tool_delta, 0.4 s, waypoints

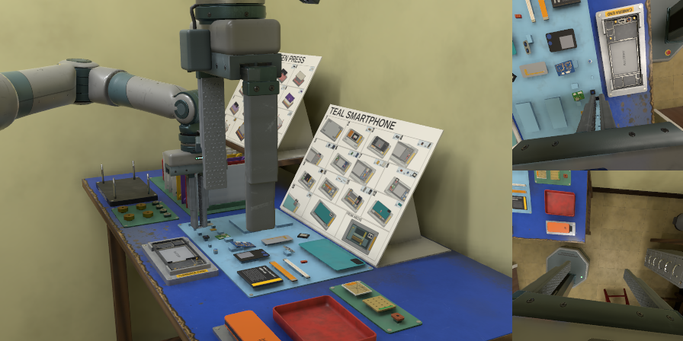R -23 167 549, 0 100 0, 35 0 -94, 128. L -135 438 1239, 0 100 0, -92 0 -40, 9. Base. Camera 1285, 0 25 97, 100 2 0

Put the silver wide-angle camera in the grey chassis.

R500501500500500500500 L602534497499500498499 B500500500
